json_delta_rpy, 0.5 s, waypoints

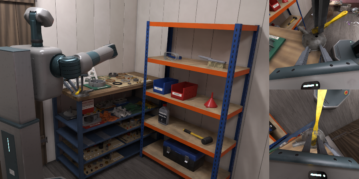R 545 146 924, 5 4 -100, -57 82 1, 21. L 567 236 890, 9 -74 -67, -99 -13 1, 47. Base. Camera -823 -1152 1470, 84 47 -28, 50 -86 4

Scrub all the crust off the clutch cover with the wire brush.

{"right": {"position": {"x": 28.1, "y": 21.6, "z": -1.4}, "rotation": {"roll": -2.2, "pitch": 2.2, "yaw": -0.1}, "grip": 0.00}, "left": {"position": {"x": -1.9, "y": 0.9, "z": -10.3}, "rotation": {"roll": 1.1, "pitch": -0.2, "yaw": -0.4}, "grip": 0.36}}
